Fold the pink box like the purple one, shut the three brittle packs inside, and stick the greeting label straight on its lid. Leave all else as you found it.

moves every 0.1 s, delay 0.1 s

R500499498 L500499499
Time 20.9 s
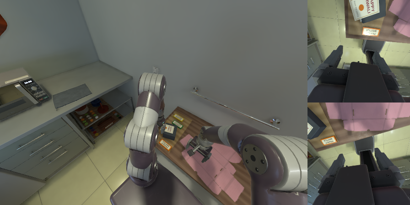C544 R562665308500600499570499428094e559553265 L508670358500600500570500429094e499552323 E546544

E490501
E466503
L500499498 E432506
E400509
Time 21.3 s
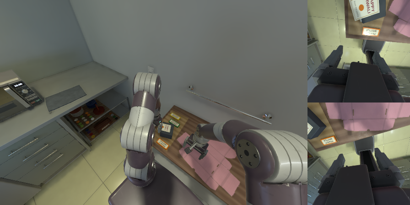C544 R552665315500600499578499437094e554553272 L492670358500600500578500438094e488552323 E539544

E380512
E376512
E389511
E418508
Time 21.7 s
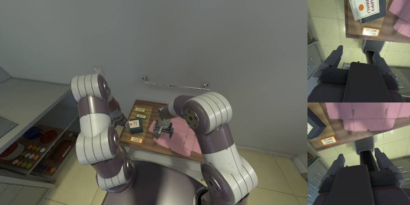C547 R502664330501600499599499484094e525552293 L429669338500600500599500484094e443551305 E509547

hold
hold
hold
hold
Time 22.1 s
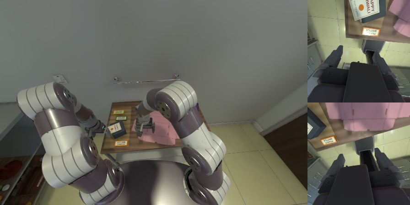C548 R486664329501600499600499500094e515551297 L412668325500600500600500500094e431551295 E500548

hold
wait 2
B502502497
B509509486
R500500500 B518517472
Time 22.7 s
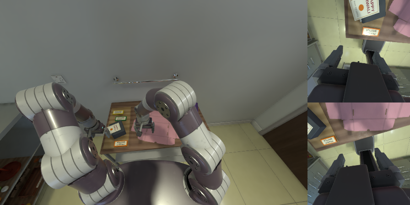C548 R486663330501600499600499500094e514551298 L412668326500600500600500500094e430551297 E500548

B521520468
B515514477
hold
hold
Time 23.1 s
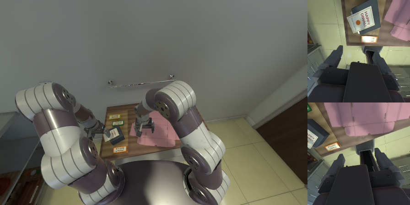C548 R487664328501600498600499500094e517551294 L414669324501600499600499500094e434551292 E500548

hold
hold
hold
hold
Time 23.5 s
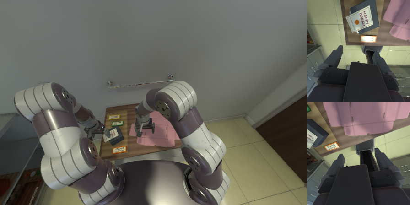C548 R485663330500600500600500500094e513552299 L412668326500600500600500500094e430551297 E500548

hold
hold
hold
hold
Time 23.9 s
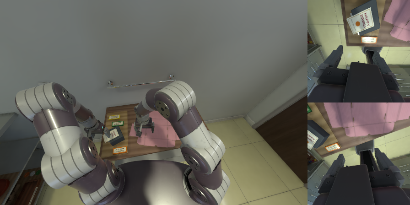C548 R486664329501600499600499500094e515551296 L413668325500600500600500500094e432551295 E500548

R520503513500501500460 L516502518500501501460
R540507529500501499460 L531505538500501501460
R549509535500501499460 L539506545500502501460
R550509534500502498460 L539505545501502501460
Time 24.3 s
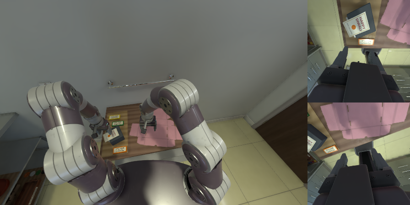C548 R499666339501600499600499499052e521553303 L423670338498600499600502499039e437554303 E500548

R548507532501502498460 L536504540501502501461
R547507531501501498477 L532504536501502501500
R548507531501501498500 L533505538501501501500
R548508532501502498500 L536505541501501501500
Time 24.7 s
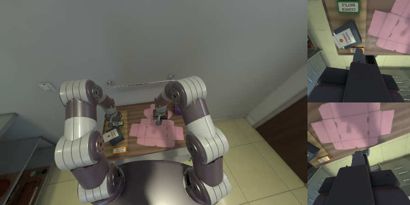C548 R517670351503600498600497497000e531557313 L436672353496600500600504496000e446560313 E500548

R549508533501502498500 L535505540501502501500
R549507533 L533505538
R548507532501501498500 L534504539501502500500
R548507532502502498500 L536504541501502501500
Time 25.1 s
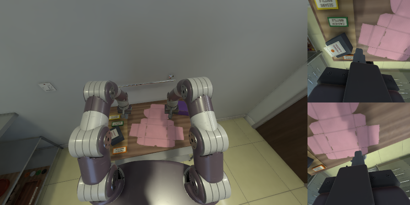C548 R537674365504600498600496494000e542564321 L450675370494600500600506494000e454569322 E500548

R548507532502502498500 L535505540501502501500
R545507530501501498500 L530505534
R528504518 L518502520501501500500
R510500505
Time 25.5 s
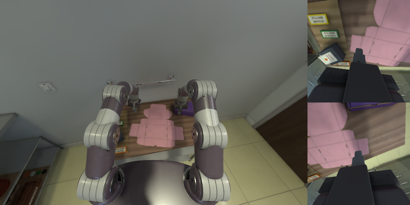C548 R556677378506600499600494492000e551573327 L464677386493600500599507492000e461580329 E500548

hold
hold
hold
hold
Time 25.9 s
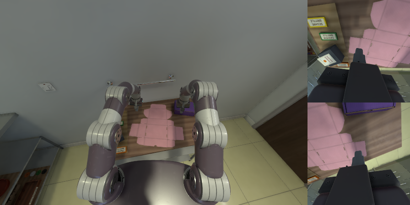C548 R557677379506600500599494492000e551573327 L464677387493600501599507492000e462580330 E500548

R500501500 L501501500
R500505499e499507502 L500505499e500508501
R499511499e499514501 L499511499e500514501
R499517499e499520501 L499517499e500520501
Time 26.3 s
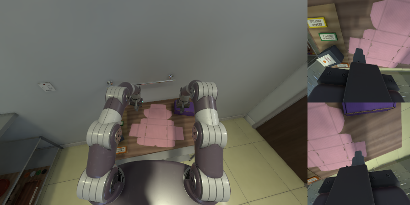C548 R557678379506600500599494492000e551573327 L464678387493600501599507492000e461581329 E500548

R500522499e500523502 L500523499e500524502
R500522499e500523503 L500523499e501523502
R500518499e500520502 L500518498e500520501
R500517498e500519501 L500516498e500519501
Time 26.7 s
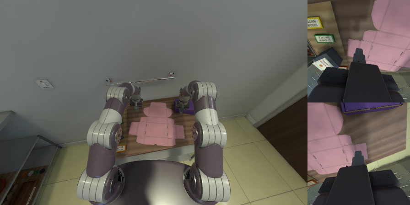C548 R557679379506600500599494492000e551575327 L464679387493600501599507492000e461583330 E500548

R500516498e500519501 L500516498e500519501
R500516499e499519501 L500517499e500519501
R500516499e499519501 L499516499e500519501
R499516499e499519501 L499516499e500519501
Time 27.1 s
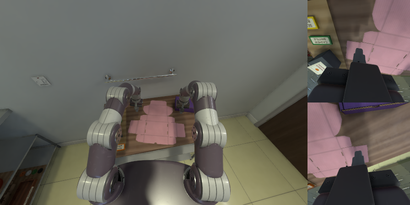C548 R557679379506600500599494492000e551575328 L464679387493600501599507492000e462583330 E500548

R499516499e499519501 L500516499e500519501
R500515499e500519501 L500516498e500519501
R500516498e500519501 L500517499e500520501
R500516499e500519501 L500516499e500519501
